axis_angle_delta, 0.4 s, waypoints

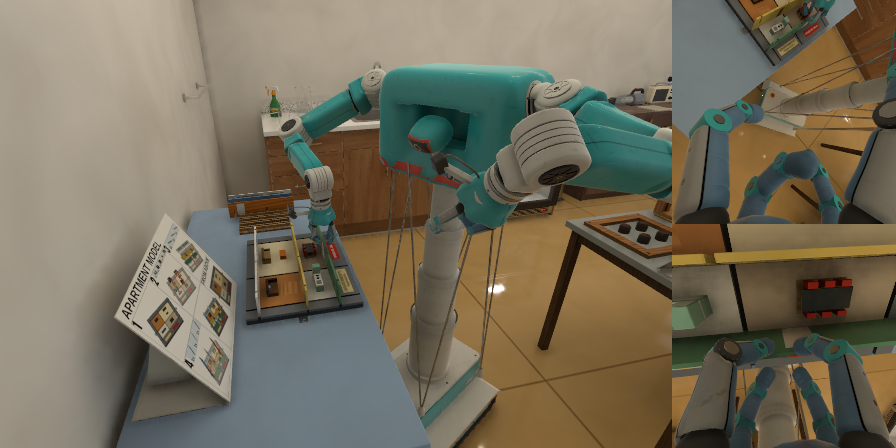R 337 -219 101, -9 -8 -99, -97 -22 10, 29, tips 0 -21 123, 21 0 123, 0 21 123, -21 0 123. L 462 303 395, -23 -61 -76, -25 -72 65, 72, tips 0 102 102, 33 0 123, 0 17 79, -33 0 123. Base. Camera 965 589 681, -57 -68 -46, -76 66 -2

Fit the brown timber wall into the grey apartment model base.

right position: -0.8 -13.4 1.5; rotation: -0.17 -0.19 -0.97 24.3; gripper: 2.9; thumb: 0.0 0.0 0.0; index: 0.0 0.0 0.0; middle: 0.0 0.0 -0.1; ring: 0.0 0.0 0.0
left position: 0.0 -0.1 0.0; gripper: 7.2; thumb: 0.0 0.0 0.0; index: 0.0 0.0 0.0; middle: 0.0 0.0 0.0; ring: 0.0 0.0 0.0
base: 0.0 0.0 0.0
